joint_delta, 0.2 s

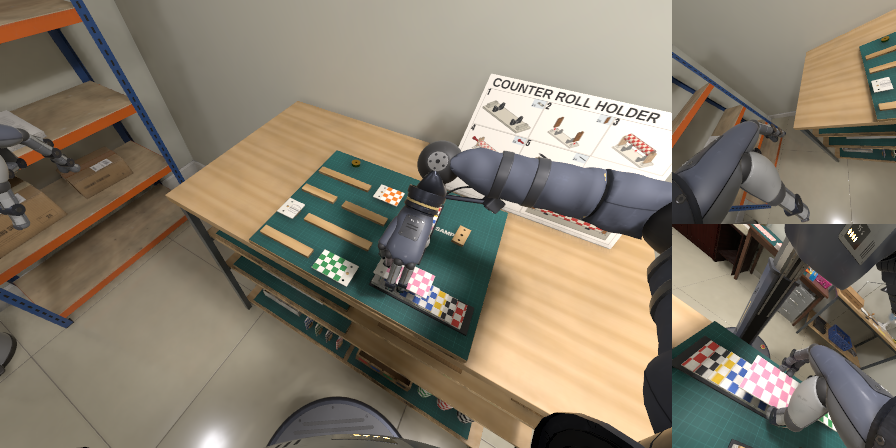R joints 78 47 -90 104 118 -84 -92, 387 -153 72, -3 1 -100, -82 57 3, 51, tips 15 13 125, 24 79 125, 6 79 125, -10 42 56, -22 42 51. L joints 23 75 10 119 74 -93 25, 449 414 271, 0 0 -100, -100 0 0, 96, tips 15 12 123, 23 -106 124, 6 -106 125, -10 -40 67, -21 -39 60. Torso joints 715. Base. Head -3 51. Camera 126 -4 560, 63 -4 -78, -6 -100 0

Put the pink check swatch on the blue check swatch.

R496501499502492505498485t501512499i499494500m500494499r500500500l501500500 Lt500500500i499500500m500500500r500500500l500500500
